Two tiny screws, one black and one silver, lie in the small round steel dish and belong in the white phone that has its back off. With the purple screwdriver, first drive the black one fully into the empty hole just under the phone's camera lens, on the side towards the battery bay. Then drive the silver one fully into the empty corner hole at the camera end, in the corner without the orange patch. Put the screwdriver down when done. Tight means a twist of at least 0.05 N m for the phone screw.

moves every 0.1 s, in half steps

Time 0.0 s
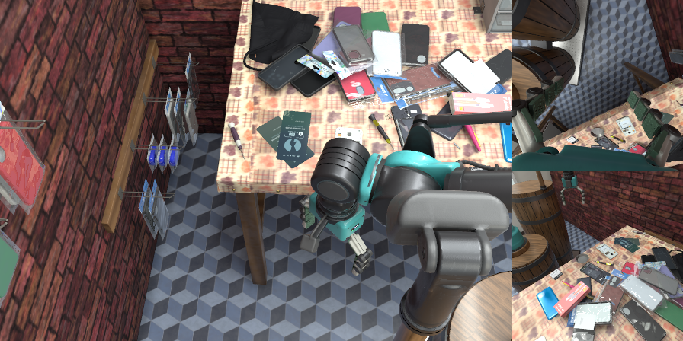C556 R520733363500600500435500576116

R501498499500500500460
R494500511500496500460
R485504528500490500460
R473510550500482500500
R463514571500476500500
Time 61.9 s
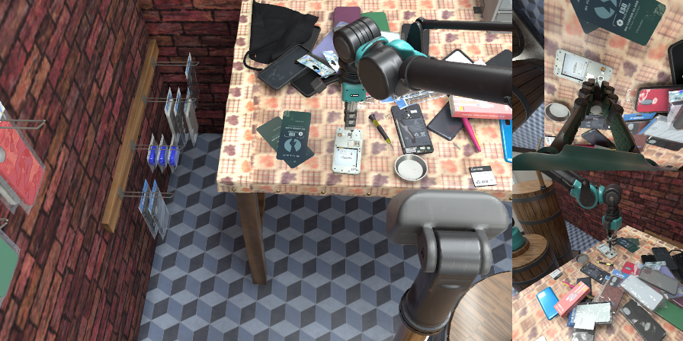C556 R539759458501600500512500599013

R501510504501594501500
R503510503500594500500
R503510503500588500500
R503510500499556501500
hold
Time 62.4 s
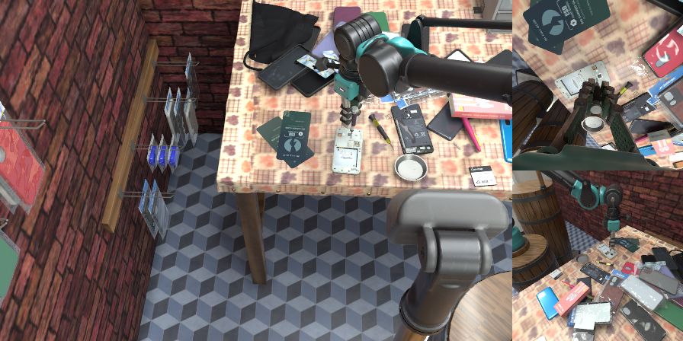C556 R539759460501600499571500570013

hold
hold
R500500497
R502488496501498501500
R502478496501482501500
R502470496500462500500
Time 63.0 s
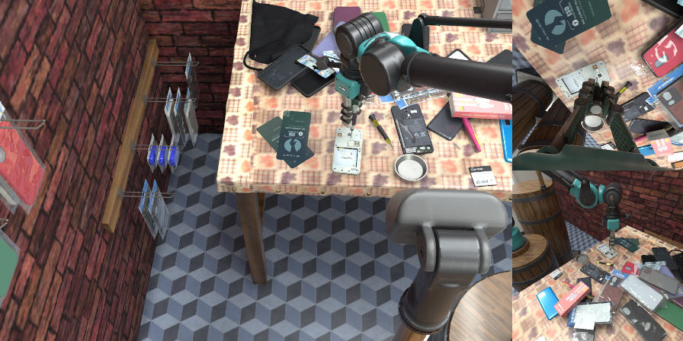C556 R539757459500600500567500574013

R500464494500440500500
R502462490500422500500
R515474481500406500500
R526488472500396500500
R529494472500392500500
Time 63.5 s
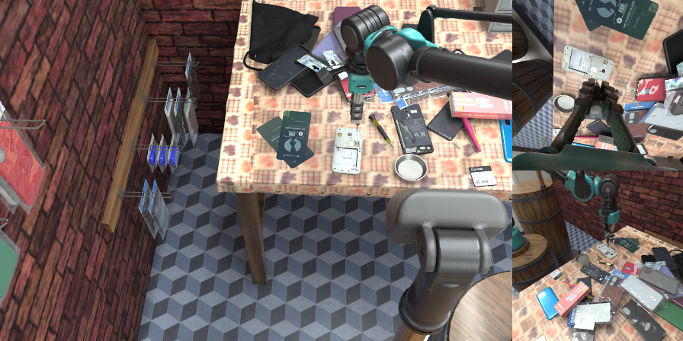C556 R541751456501600500506500600013

R526496475500392500500
R525498479500392500500
R525496479500392500500
R523496481499390499500
R525496482500390497500
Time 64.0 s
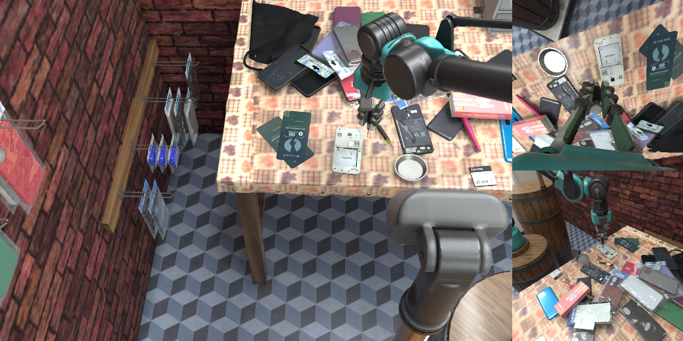C556 R548750450500600501418500557013

R526498484501392499500
R524498485500392500500
R526496487500390500500
R526496489500390500500
R524496491500392500500
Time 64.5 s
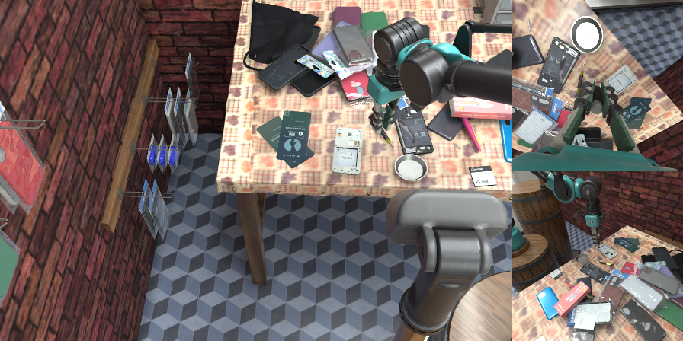C556 R556750447499600501414500448013

R521496491500392500500
R521498491500392500500
R521498491501390499500
R520496492501390499500
R519496493500392500500
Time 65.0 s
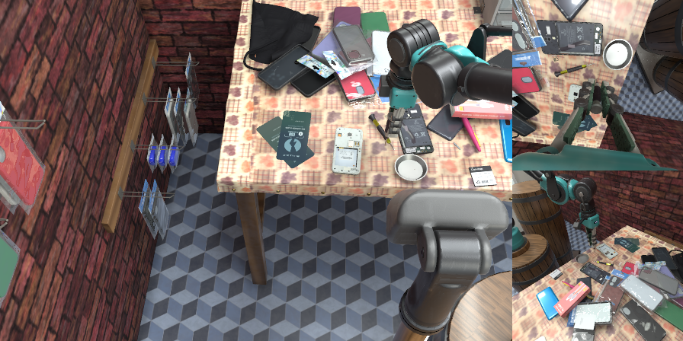C556 R561750445499600500491500400013

R517496492500392500500
R516496491500390500500
R519496488500390500500
R522498485500392500500
R523498481501396499500
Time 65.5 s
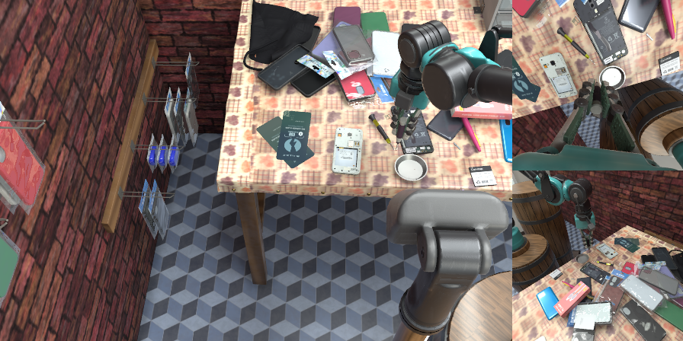C556 R567750442499600499587500450013

R522498477501404499500
R519500476500420500500
R515504478500438500500
R516508479500462500500
R519512482500482500500
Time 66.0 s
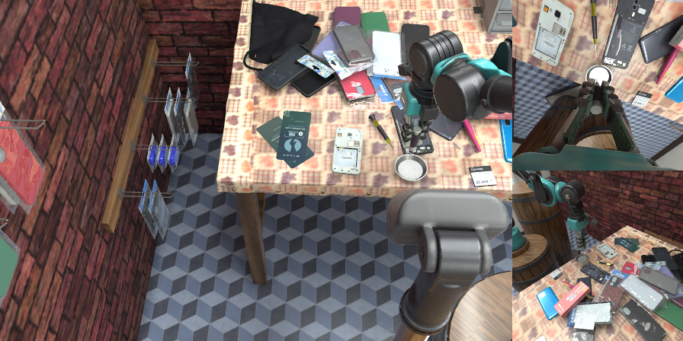C556 R572751437500600500599500515013

R515514486
R509512492
R504510496
R503506497
R501502499
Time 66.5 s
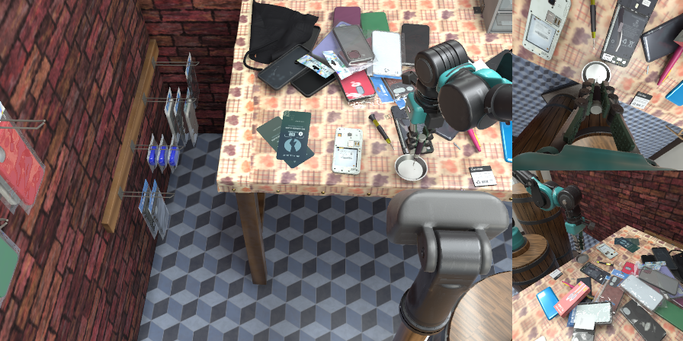C556 R574755435500600499599500517013

hold
hold
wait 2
R503500497
R504502499
R506504500
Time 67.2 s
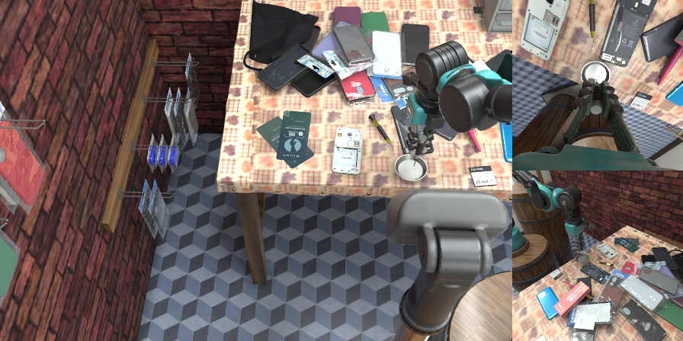C556 R575756435500600499599500517013

R507504499
R507504499
R504502499
R501502499
R500502497
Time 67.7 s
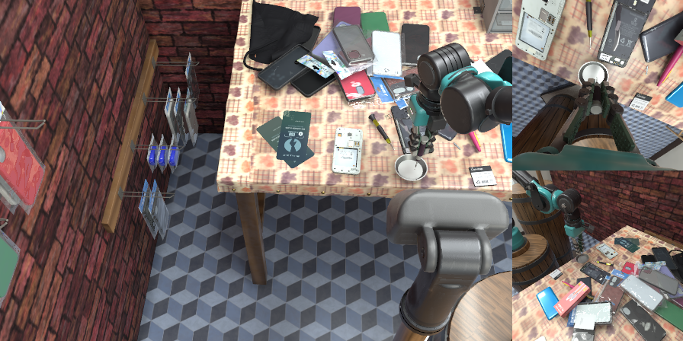C556 R576758435500600499599500517013

R500502497
R501502499
hold
R500500497
R500500497
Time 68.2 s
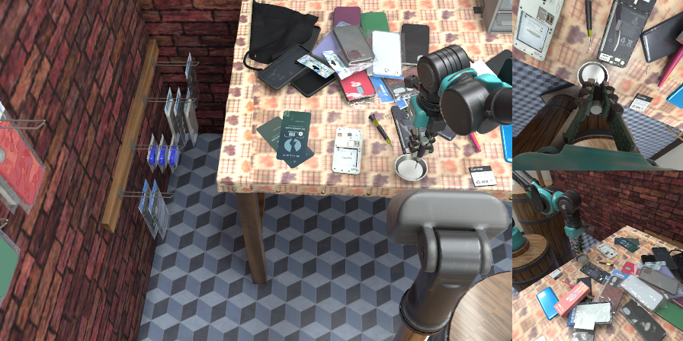C556 R576759435500600499599500517013

hold
hold
R499478499
R497460503500498500500
R480460519
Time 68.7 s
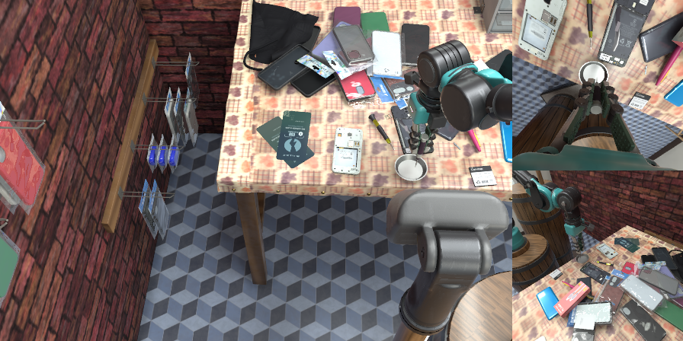C556 R576755435500600499598500518013

R458470543500496500500
R440482562500494500500
R433492572501492501500
R430498572501492501500
R435498568501494501500
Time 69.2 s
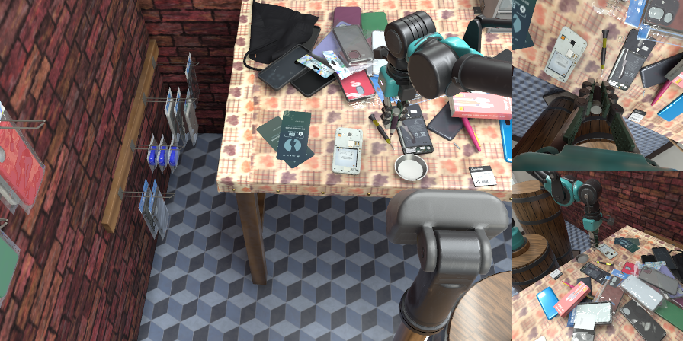C556 R560751452501600499597500523013

R446498557501496501500
R458498543501496501500
R468504530
R478512521
R488514514
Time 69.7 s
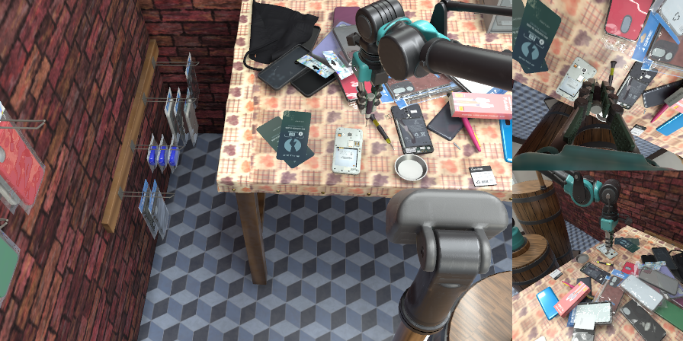C556 R549753464500600499597500526013

R493512507
R497508503
R500506500
hold
R500498497
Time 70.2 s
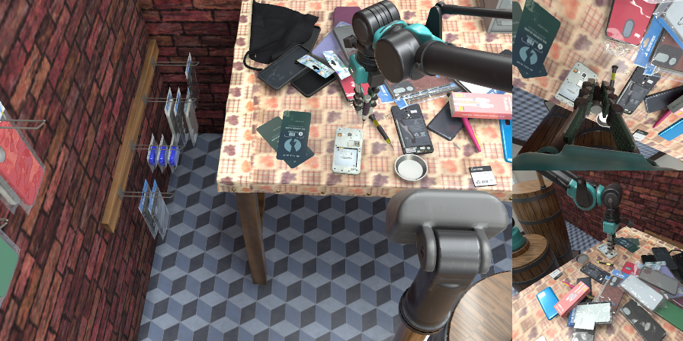C556 R548756465500600499597500526013

hold
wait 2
R497498497
R494500497
R493502498
R494502497
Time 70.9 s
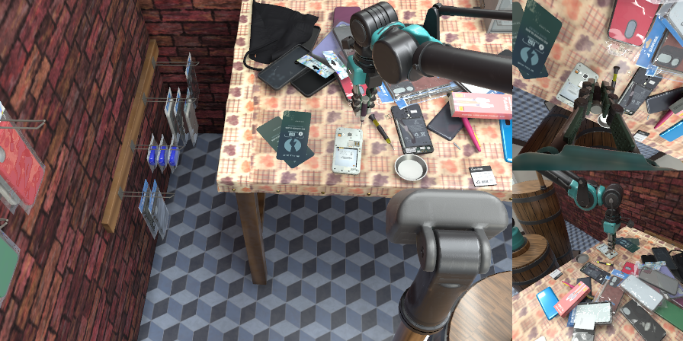C556 R547756465500600499597500526013

R494502497
R496502496
hold
R500500497
R501502499
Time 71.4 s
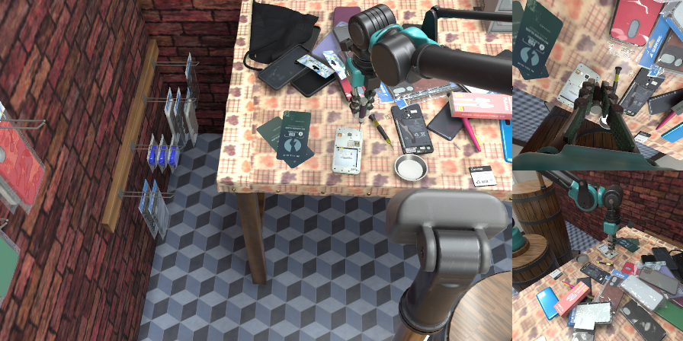C556 R546757465500600499597500526013

R500502500
hold
R500500497
R500502497
hold
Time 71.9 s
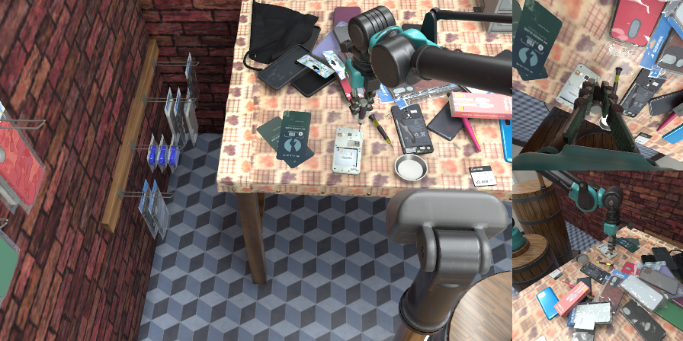C556 R546759465500600499597500526013

R501500499
hold
hold
hold
R503500497500548500500
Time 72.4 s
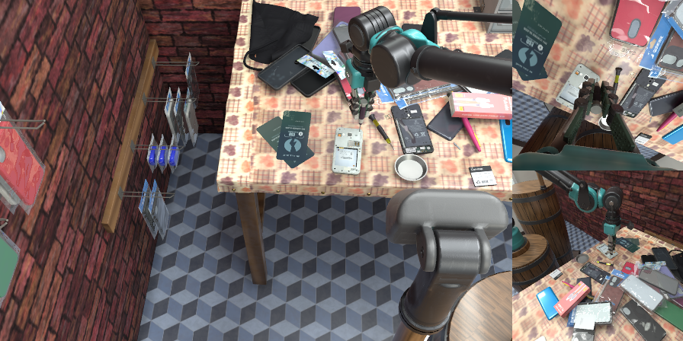C556 R546759465500600499598500521013

R507502499500598500500
R509502497500616500500
R507502496500618500500
R507502493501620499500
R506502492500620500500
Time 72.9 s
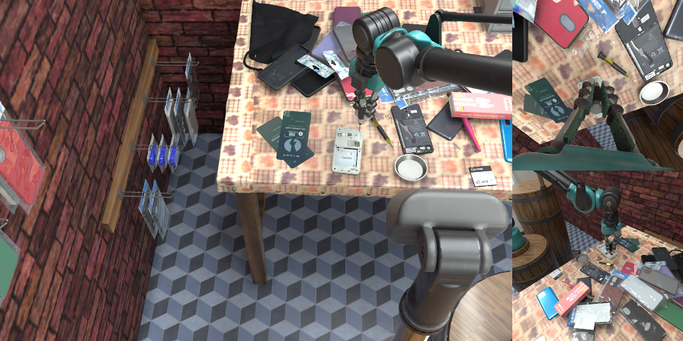C556 R548759464500600500563500423013

R505502490500618500500
R502502490500618500500
R500502489500620500500
R499502490499620501500
R497502491499618501500
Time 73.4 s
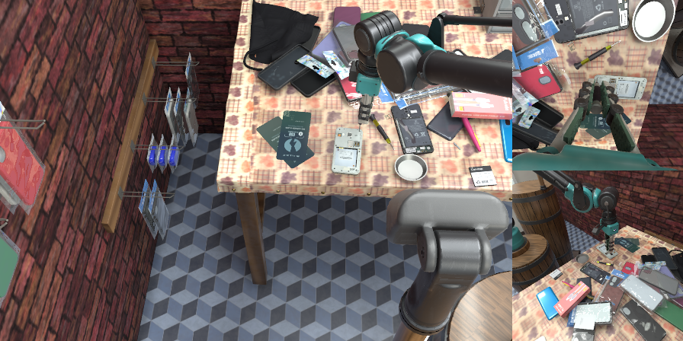C556 R548759462500600501458500409013

R495502491499618501500
R495502491500618500500
R493502493500618500500
R493502496499620501500
R492502497499620501500
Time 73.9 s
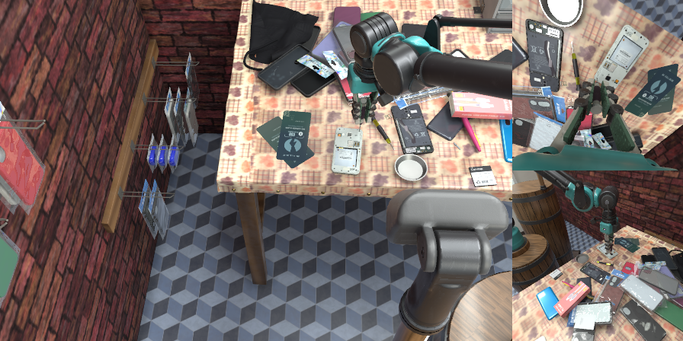C556 R547759461500600501401501487013

R492502500499618501500
R493502501501618501500
R494502503501620501500
R496502504500620503500
R497502506500618503500
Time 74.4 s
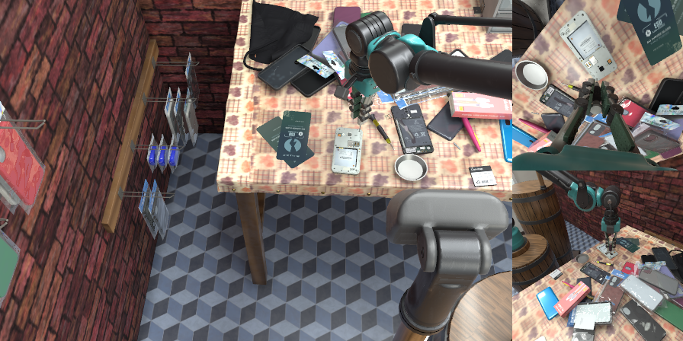C556 R545759462501600500455500589013

R497502506501618501500
R500502506500620500500
R501502507501620501500
R503502506501618501500
R504502504501610501500
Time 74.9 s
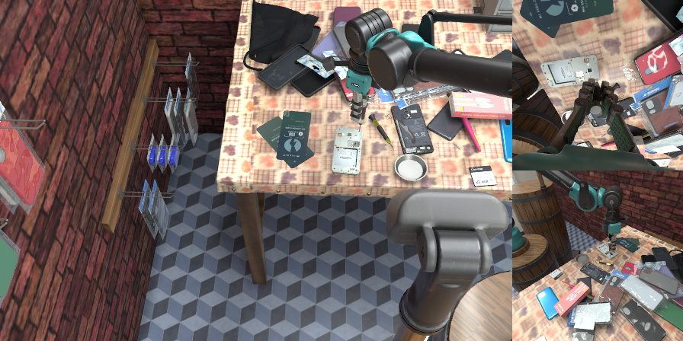C556 R545759464501600500560500580013

R503502503501570501500
hold
R501502499500504500500
hold
hold
R501496499
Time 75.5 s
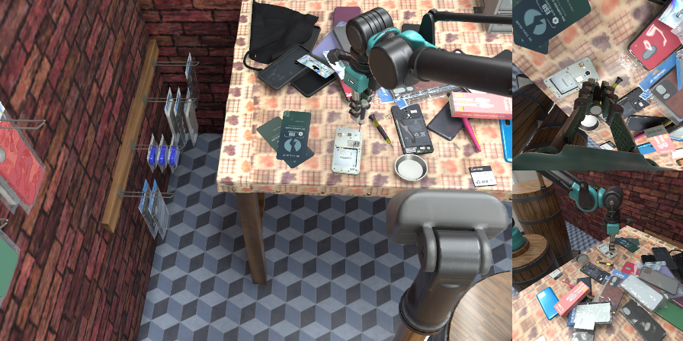C556 R545759464501600500575500566013

R500490497500492500500
R499490496500450500500
R496494493500406500500
R497496491500388500500
R499496490500384500500
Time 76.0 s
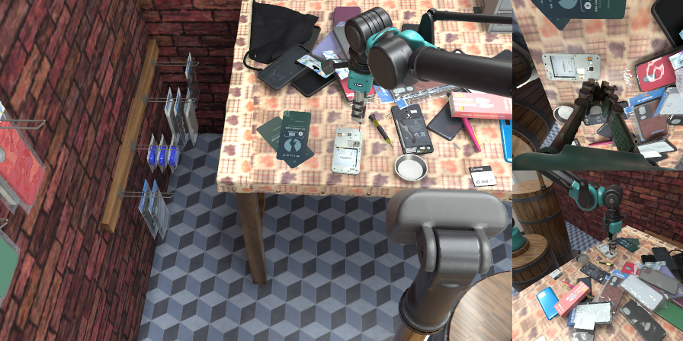C556 R545758464501600500536500593013

R502496490500382500500
R503496492500382500500
R503496492500382500500
R506498492500382500500
R507498493500384500500
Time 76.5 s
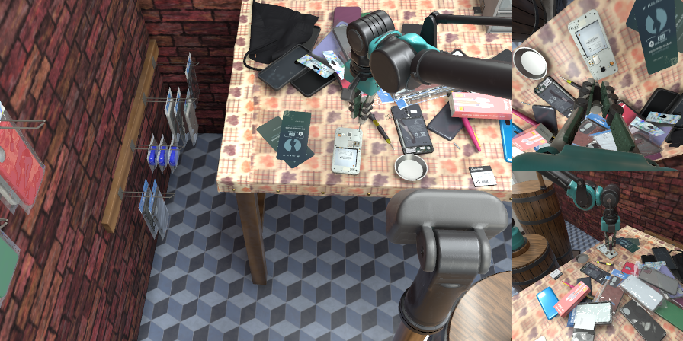C556 R545758462500600501432500573013

R507496496500384500500
R507496496500382500500
R509498497500382500500
R508498500500382500500
R507496502500382500500
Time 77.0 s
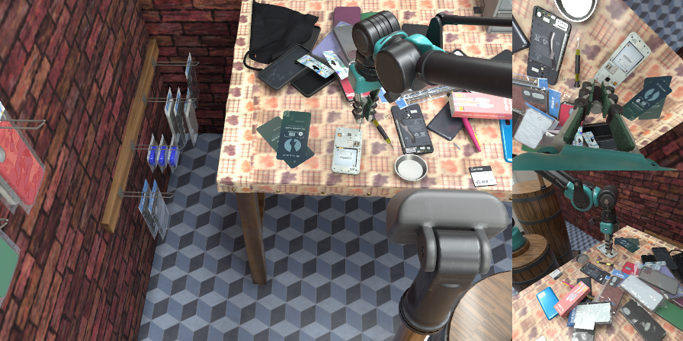C556 R547758461499600500404500471013

R506496503501382499500
R504498504501382499500
R503498506500382500500
R503496506500382500500
R500496506500384500500
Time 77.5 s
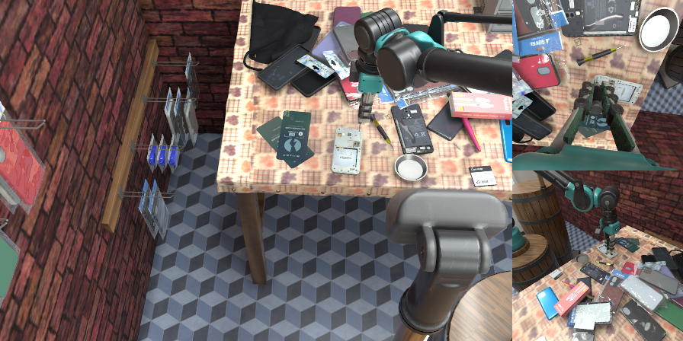C556 R548758463499600500496500400013

R500496506500384500500
R497498506500382500500
R496498504501382501500
R494496503501382501500
R494496500500382500500
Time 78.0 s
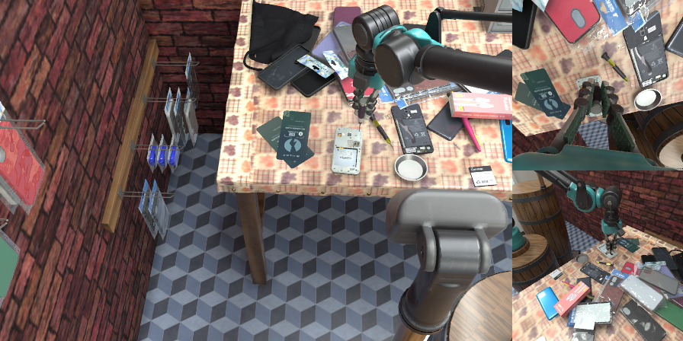C556 R547758465499600499588500453013

R493498498500382500500
R493498498501390501500
R496500498501432501500
R499504499500484500500
R503506497500546500500
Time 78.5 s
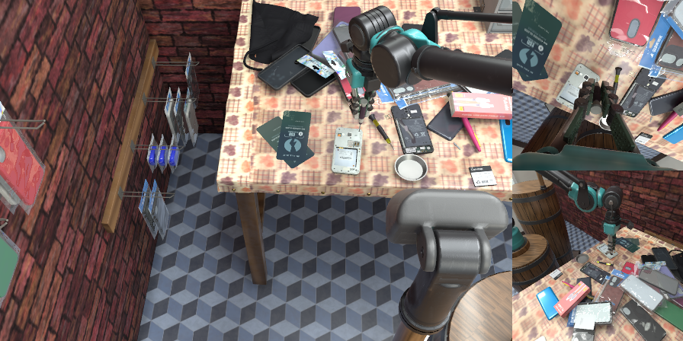C556 R546759465500600499597500524013

R507504499500594500500
R509502497500614500500
R507502496500620500500
R507502493500620500500
R506502492500618500500
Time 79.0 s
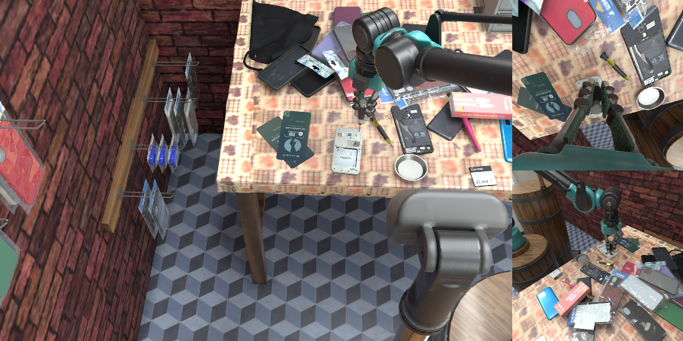C556 R548759464499600500572501430013

R505502490500620500500
R503502492500620500500
R502502490499618501500
R499502490499620501500
R497502491500620500500
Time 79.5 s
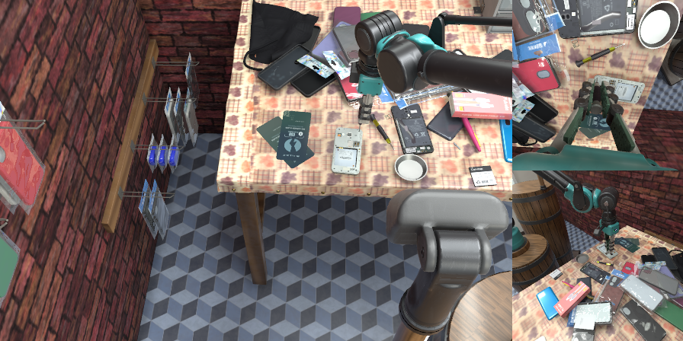C556 R548759462499600501468500405013

R495502491500620500500
R493502493499620501500
R494502494499618501500
R493502496499618501500
R492502497500620500500
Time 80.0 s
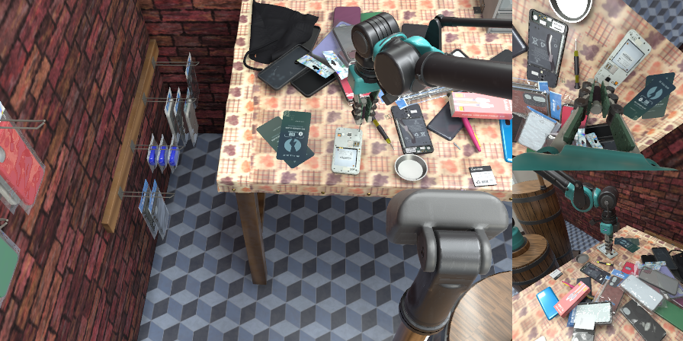C556 R547759461500600501403500476013

R492502500500620500500
R493502501499620501500
R494502503500620503500
R496502504501618501500
R497502506500618500500
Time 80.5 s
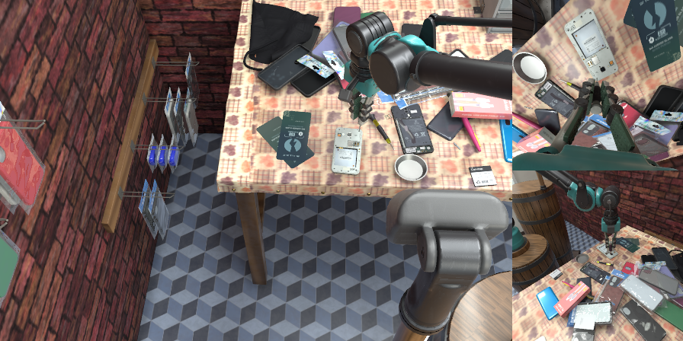C556 R545759462501600500445500584013

R498502507500620500500
R500502506501620501500
R503502506501620501500
R504502507501620501500
R506502506500610500500
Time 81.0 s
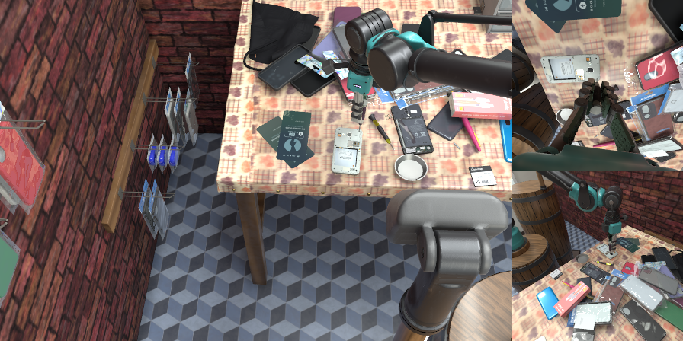C556 R545759464500600500552500586013

R503502503500570500500
hold
R501502499
hold
hold
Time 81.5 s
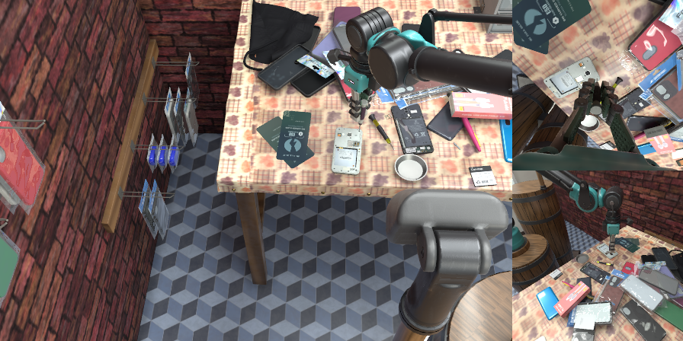C556 R545759464500600499575500566013

R501496499
R500490497500494500500
R499490496500452500500
R496494493500406500500
R497496491500386500500
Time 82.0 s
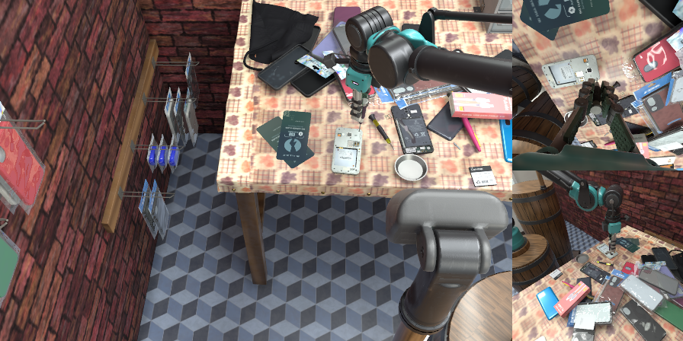C556 R545758464501600499556500583013

R499496490500384500500
R502496490500382500500
R503498492500382500500
R503498492500382500500
R506496492500382500500
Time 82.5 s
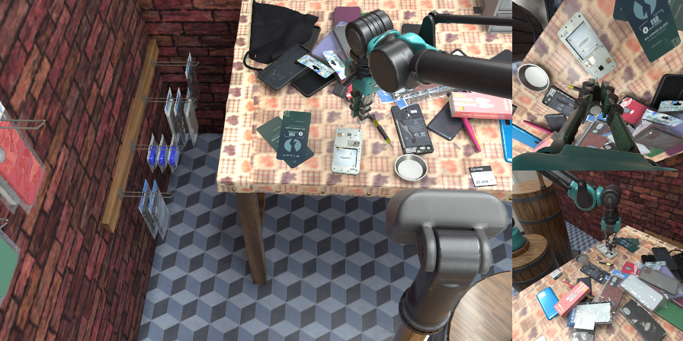C556 R545758462501600500450500587013

R507496493500384500500
R507496496500384500500
R507496496500382500500
R509498497500382500500
R508498500500382500500
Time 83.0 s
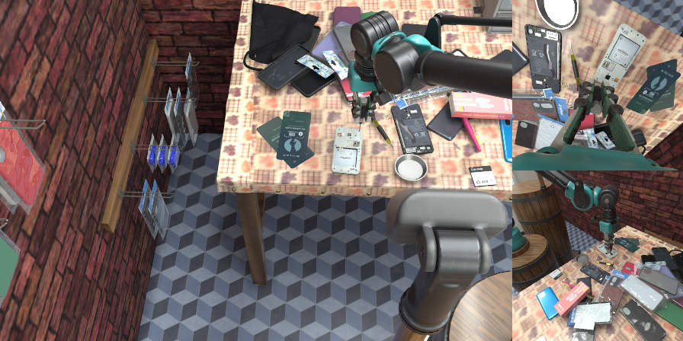C556 R547758461500600501400500493013

R507496502500382500500
R506496503501382501500
R504498504501382501500
R504498504501382499500
R503496506501382499500
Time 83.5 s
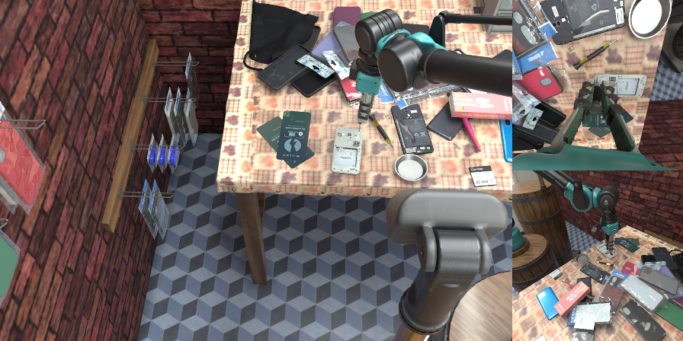C556 R548758462499600500474500403013

R500496506500382500500
R498496507500384500500
R497498506500384500500
R496498504500382500500
R494496503501382501500
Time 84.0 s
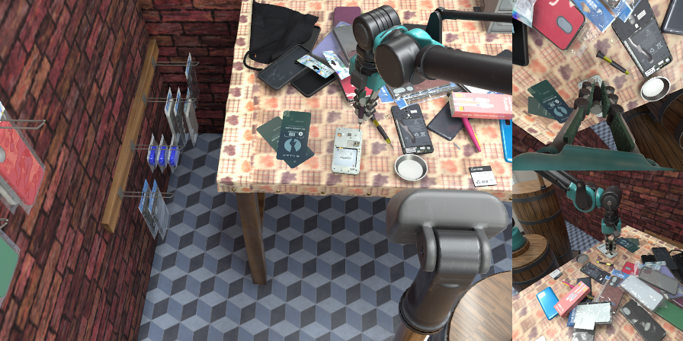C556 R548758464499600499575500434013

R494496500501382501500
R493498498500382500500
R493498498500390500500
R496502498500432500500
R499504499500484500500
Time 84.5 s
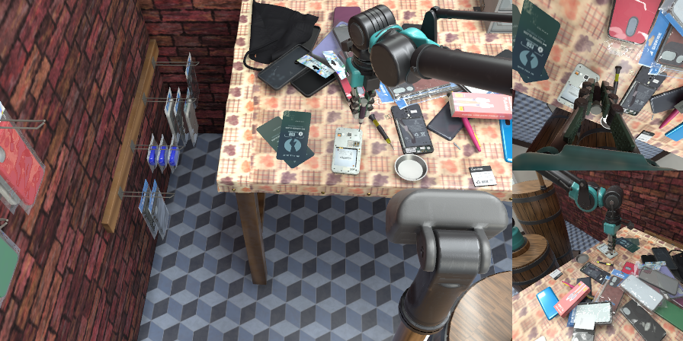C556 R546758465500600499597500524013

R503504500500546500500
R507504499500594500500
R509502497501614501500
R509502495501618499500
R507502493500620500500
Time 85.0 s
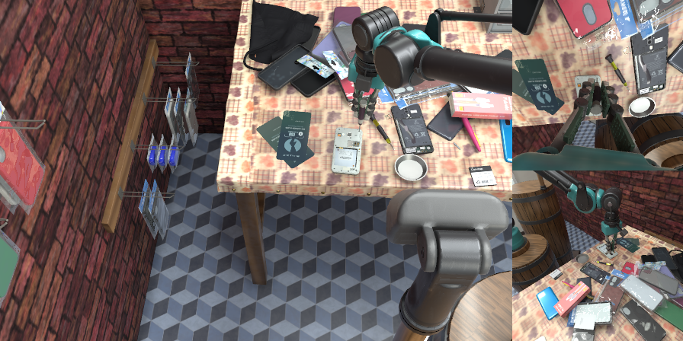C556 R547759464499600499586500448013

R507502493500620500500
R506502492500620500500
R503502492500620500500
R502502490500620500500
R499502490499620499500
